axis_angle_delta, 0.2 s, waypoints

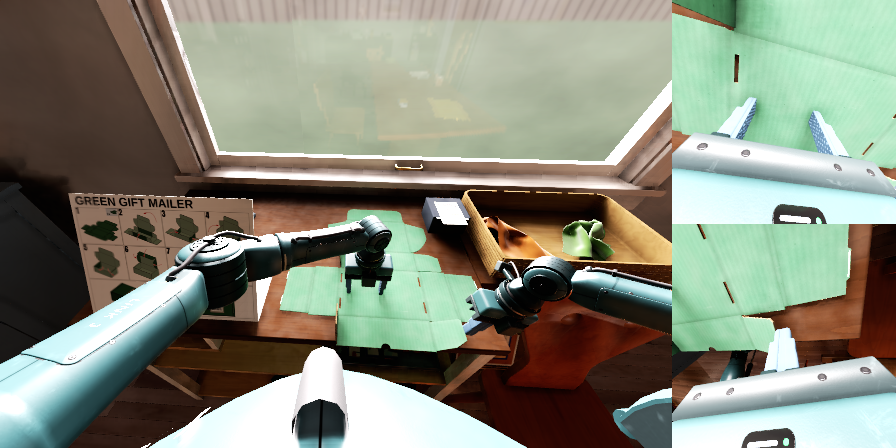R 335 -318 36, 3 26 -97, -10 -96 -26, 0. L 463 -97 15, 1 0 -100, -10 -99 0, 75. Base. Camera 110 -3 573, 74 -3 -67, -4 -100 0

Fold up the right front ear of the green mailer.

right position: 0.4 1.8 1.1; rotation: 0.99 -0.12 0.00 6.4; gripper: 0.0
left position: 0.0 0.0 -1.4; rotation: -1.00 0.05 0.05 0.4; gripper: 7.4
base: 0.0 0.0 0.0
